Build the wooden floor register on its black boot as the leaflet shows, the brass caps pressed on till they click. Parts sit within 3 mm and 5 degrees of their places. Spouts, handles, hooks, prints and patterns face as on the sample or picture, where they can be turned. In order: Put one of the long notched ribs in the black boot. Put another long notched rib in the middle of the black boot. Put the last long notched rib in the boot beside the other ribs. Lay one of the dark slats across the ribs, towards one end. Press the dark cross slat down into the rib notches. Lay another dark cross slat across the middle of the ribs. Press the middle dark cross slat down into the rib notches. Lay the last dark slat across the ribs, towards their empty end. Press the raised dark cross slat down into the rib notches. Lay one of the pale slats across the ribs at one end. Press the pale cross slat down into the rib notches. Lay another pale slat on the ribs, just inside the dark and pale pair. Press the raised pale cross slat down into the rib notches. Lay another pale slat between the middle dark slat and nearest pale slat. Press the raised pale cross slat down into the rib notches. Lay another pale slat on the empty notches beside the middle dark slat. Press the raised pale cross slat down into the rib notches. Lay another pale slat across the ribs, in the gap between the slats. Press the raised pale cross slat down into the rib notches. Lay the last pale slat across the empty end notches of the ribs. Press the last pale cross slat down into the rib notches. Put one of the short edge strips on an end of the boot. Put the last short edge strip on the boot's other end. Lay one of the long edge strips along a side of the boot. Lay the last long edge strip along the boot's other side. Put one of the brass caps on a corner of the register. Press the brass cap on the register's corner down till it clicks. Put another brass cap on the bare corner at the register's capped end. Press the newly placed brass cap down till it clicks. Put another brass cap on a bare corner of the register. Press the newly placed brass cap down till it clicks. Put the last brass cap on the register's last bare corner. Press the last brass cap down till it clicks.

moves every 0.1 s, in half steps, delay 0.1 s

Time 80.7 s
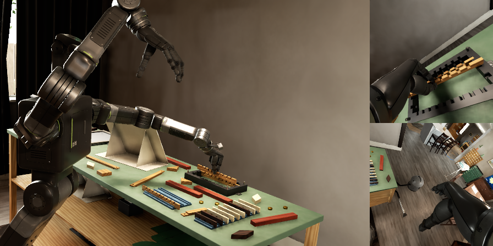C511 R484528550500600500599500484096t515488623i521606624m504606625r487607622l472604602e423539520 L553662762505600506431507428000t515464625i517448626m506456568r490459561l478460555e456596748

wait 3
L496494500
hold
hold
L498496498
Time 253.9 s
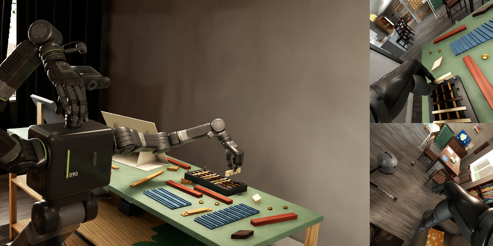C511 R429555520500600500573500432096t515488623i521606624m504606625r487607622l472604602e362567526 L570651740506600494424508565000t515464625i516446626m506457571r490459563l478461557e479627748

L496556514502512500500e503516494
L498548504
L498530498500502500500
L498514496
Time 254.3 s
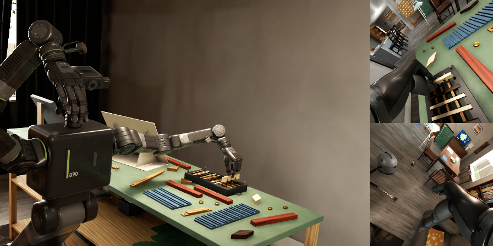C511 R429555520500600500573500432096t515488623i521606624m504606625r487607622l472604602e362567526 L570661743505600495429507571000t515464625i516446626m506457571r490459563l478461557e479629747

L500508498
hold
L500500498
hold
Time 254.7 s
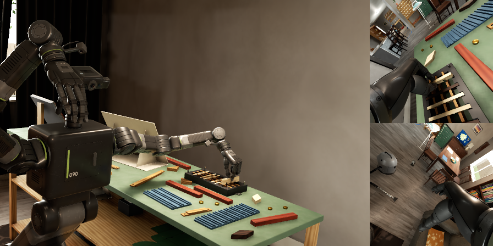C511 R429555520500600500573500432096t515488623i521606624m504606625r487607622l472604602e362567526 L570663743505600494430507571000t515464625i516446626m506457571r490459563l478461557e479630747

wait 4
L500498496
hold
hold
hold
L500498498502498500500
hold
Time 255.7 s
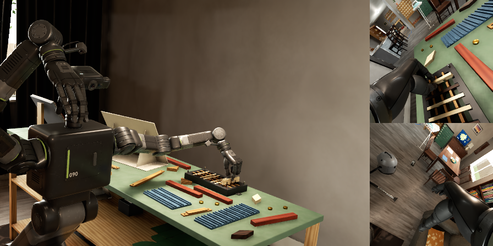C511 R429555520500600500573500432096t515488623i521606624m504606625r487607622l472604602e362567526 L570663743505600494430507571000t515464625i516446626m506457571r490459563l478461557e479630747

L500498496504498498500
L500498496504498498500
L500498498504498498500
L500498498504498498500
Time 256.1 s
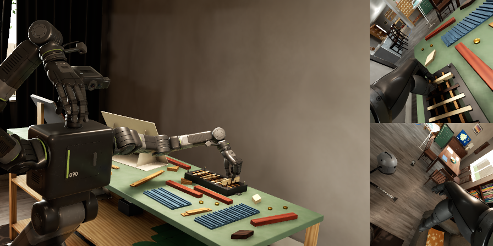C511 R429555520500600500573500432096t515488623i521606624m504606625r487607622l472604602e362567526 L570663743506600497429506570000t515464625i516446626m506457571r490459563l478461557e479630748

L500498498504498500500
L500498498504498500500
L500498496504498500500
L498500496504498498500
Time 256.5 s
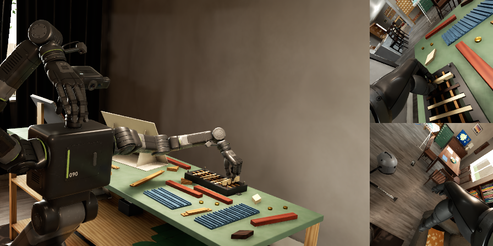C511 R429555520500600500573500432096t515488623i521606624m504606625r487607622l472604602e362567526 L570663743506600500428504569000t515464625i516446626m506457571r490459563l478461557e478630748

L498502498
L500504500
L500506498
L500504496
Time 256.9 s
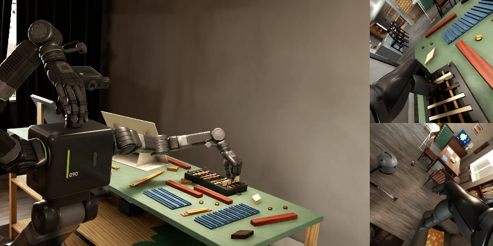C511 R429555520500600500573500432096t515488623i521606624m504606625r487607622l472604602e362567526 L570664743506600501427504568000t515464625i516446626m506457571r490459563l478461557e477630748

L498502496
L498500496498500502500
L498502498495500506500
L500504500493500507500
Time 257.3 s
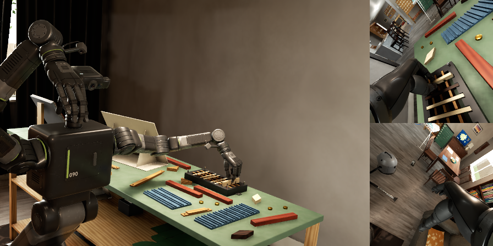C511 R429555520500600500573500432096t515488623i521606624m504606625r487607622l472604602e362567526 L570665743506600501427504568000t515464625i516446626m506457571r490459563l478461557e477630748

L502504500
L502502498
L500502498
L500504498
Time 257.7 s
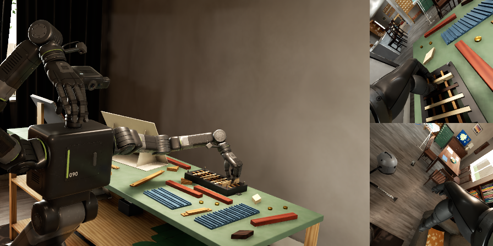C511 R429555520500600500573500432096t515488623i521606624m504606625r487607622l472604602e362567526 L570666743503600498427504568000t515465625i516446626m506457571r490459563l478461557e479629747

hold
hold
hold
hold
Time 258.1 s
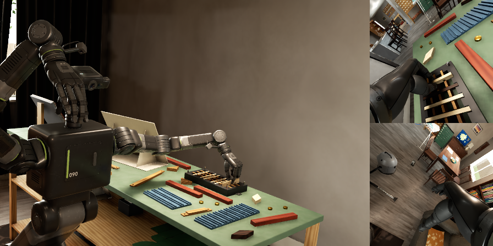C511 R429555520500600500573500432096t515488623i521606624m504606625r487607622l472604602e363566526 L570667743503600498427504568000t515465625i516445626m506457571r490459563l478461557e479630747

Lt500498499i500501499
Lt501500500i500501500
Lt500501500i500499500
Lt500502500i500498500
Lt500502500i500498500
Lt500503500i500497500
Lt500505500i499492500m500500501r500500501l500500501
Lt500503500m500500502r500500502l500500502
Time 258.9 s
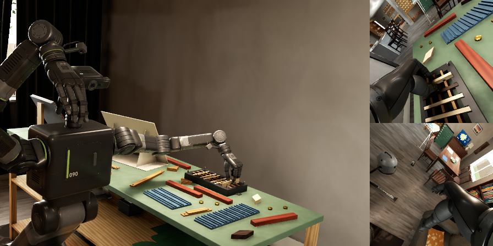C511 R429555520500600500573500432096t515488623i521606624m504606625r487607622l472604602e362567526 L570667743503600498427504568003t515468625i516443626m506457571r490459563l478461557e479630747

Lm500500502
Lm500500502r500500502
Ll501500501
Lt500499500m500500501
hold
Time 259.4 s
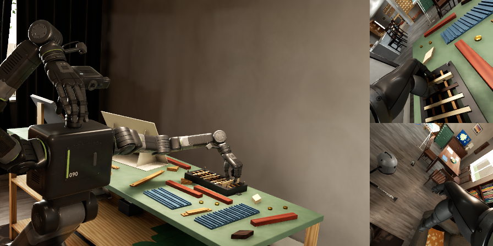C511 R429555520500600500573500432096t515488623i521606624m504606625r487607622l472604602e362567526 L570667743503600498427504568008t515470625i515437626m506457574r490460566l479461559e479630747

hold
L500488498
L500474498
L500468496
L503472494496500496500
L505482493493500493500
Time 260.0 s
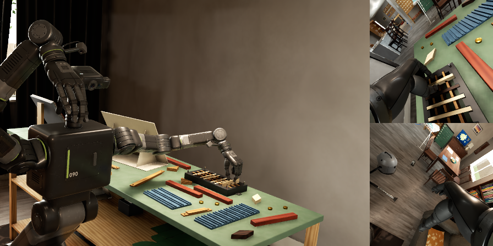C511 R429555520500600500573500432096t515488623i521606624m504606625r487607622l472604602e362567526 L570663743503600498427504568008t515470625i515437626m506457574r490460566l479461560e480628747

L507492491491500491500
L507500491491500491500
L505504491493500491500
L505508493495500493500
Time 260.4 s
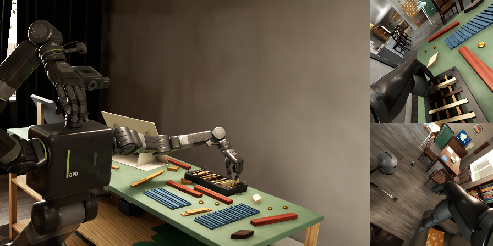C511 R429555520500600500573500432096t515488623i521606624m504606625r487607622l472604602e362567526 L572662741509599491428513568008t515470625i515437626m506457574r490460566l479461560e479631747

L501516494
L500522498
L498524498
L500526498t500502500
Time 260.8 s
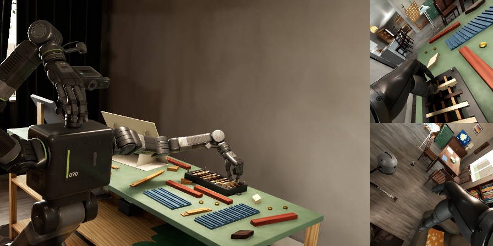C511 R429555520500600500573500432096t515488623i521606624m504606625r487607622l472604602e362566526 L573664740511599490428515568007t515468625i515437626m506457574r490460566l479461560e478632747

L500528498
L500522498
hold
L498512500t501505501
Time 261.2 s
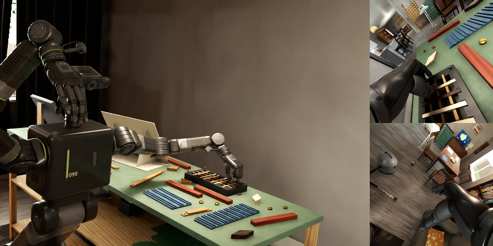C511 R429555520500600500573500432096t515488623i521606624m504606625r487607622l472604602e363566526 L573668740512599490428516568005t515466623i515437626m506457574r490460566l479461560e478633747

hold
Lt500508502
hold
Lt499509502
Lt499505501i499499500
Lt499513503i499489502
Lt499527504i499474502
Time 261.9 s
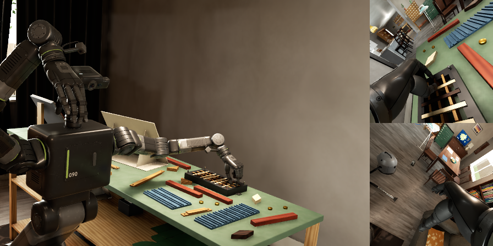C511 R429555520500600500573500432096t515488623i521606624m504606625r487607622l472604602e363566526 L573668740512599490428516568006t516466623i515434626m506457574r490460566l479461560e478633747

Lt499537502i499465499
Lt500542500i501469496
Lt500539498
Lt500541496
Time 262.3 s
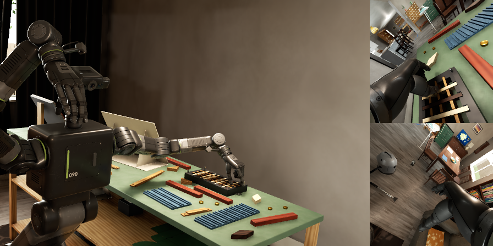C511 R429555519500600500573500432096t515488623i521606624m504606625r487607622l472604602e362566526 L574667738513599489428517568034t515475627i515396624m506457574r490460566l479461560e479633747

Lt500548492
Lt501553489
Lt501558485
L484514516t500533496i500504501
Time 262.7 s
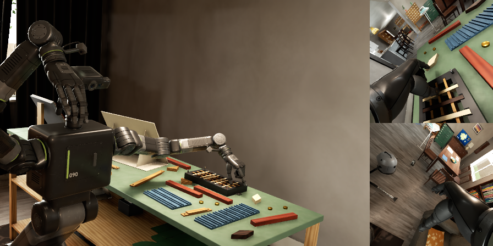C511 R429555519500600500573500432096t515488623i521606624m504606625r487607622l472604602e362566526 L575667737513599489429517568040t515480627i515394624m506457574r490460566l479461560e479633746

L482502520t500526497i500510502
L480482520t500525497i500511501
L483456512t499524498i500513497e502494502
L488440483500502500500i500511492
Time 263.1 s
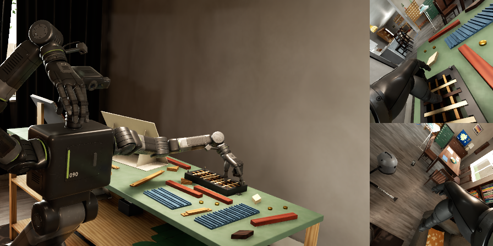C511 R429554521500600500574500432096t515488623i521606624m504606625r487607622l472604602e363566526 L572663741511599489427515567057t515504624i515408625m506457574r490460566l479461560e477632748

L474452447504504502500i500512485
L455476418506506505500i501511485
L442490407506508505500i501510490
L440496407504508504500t500495501i499500502
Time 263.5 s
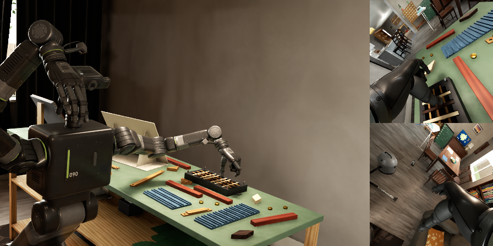C511 R429555520500600500573500432096t515488623i521606624m504606625r487607622l472604602e362567526 L564657727509599492430512571050t515505624i516424608m506457574r490460566l479461560e472634750

L442498407502508504500t500482501i500505500m500500498r500500498l500500499e469516507
L442500405502510504500t500497500m500500501r500500501l501500500e475516503
L440500405504510504500t500497499i500501497m500500501r500500501l500500501e482512502
L440498405504510504500t500499494i500500498m500500501r500500501l500500501e483504504
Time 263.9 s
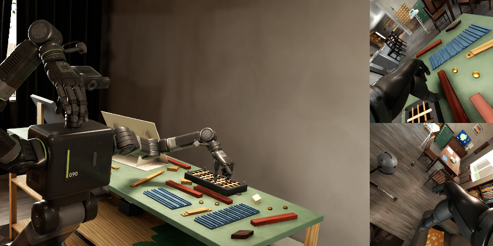C511 R429554520500600500573500432096t515488623i521606624m504606625r487607622l472604602e363566526 L552657709506600494434509575040t515497625i516427608m506457574r490460566l479461559e466637751

L440498405504508504500t501490487i500501499e492500503
L442498405504508504500t501488483e498498502
L442498407504508504500t501489486e504496500
L442498407504508504500t500493496i500502500e512488499
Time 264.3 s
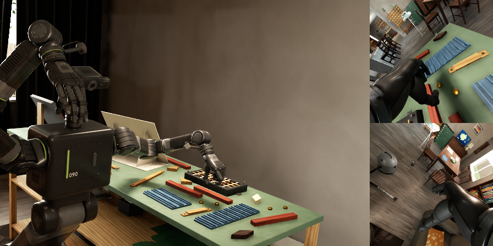C511 R429554520500600500573500432096t515488623i521606624m504606625r487607622l472604602e363566526 L540657690503600497439505579026t516484609i517428607m506457574r490460566l479461560e465636751

L442500407504508504500t499494501i501508497m500500498r500500498l500500498e520484498
L446504411504508504500t500497499i500499500m500500499r500501500l501500500e527482497
L451522420504508504500t500497497i500502500r500500499l500500499e525486497
L464540442502506502500t501493495i501505498m500500498r500500498l500500498
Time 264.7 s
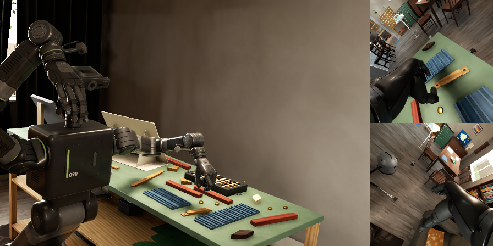C511 R429555520500600500573500432096t515488623i521606624m504606625r487607622l472604602e363566526 L529659672500600500443500582020t516478607i517430607m506457573r490460566l479461559e470633751

L480554465t501500499i500498501m500500501r500500501l500500501
L491556487
L498542498t500504501r500500502l501500502
L500526500500500500500e494508499
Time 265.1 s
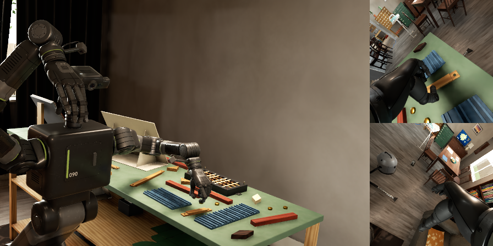C511 R429555520500600500573500432096t515488623i521606624m504606625r487607622l472604602e363566526 L526669668500600500444500583020t517477606i517429608m506457574r490460566l479461560e469632751

L500514500
L500506498
hold
L500500498
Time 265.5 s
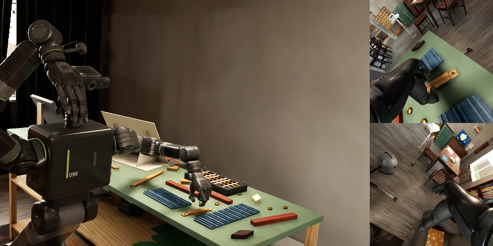C511 R429555520500600500573500432096t515488623i521606624m504606625r487607622l472604602e363566526 L526672668500600500444500583021t517478606i517429608m506457574r490460566l479461560e469633751

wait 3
L502510498
L502524500
L502532500
L502532500
